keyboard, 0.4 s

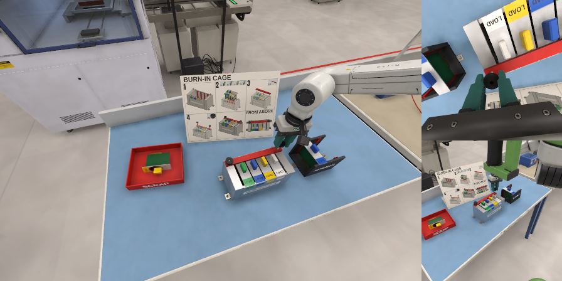R 257 488 345, 0 100 -1, -100 0 -8, 25. Base. Camera 649, 0 81 59, 100 0 0

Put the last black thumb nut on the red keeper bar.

> f5 w1 x10
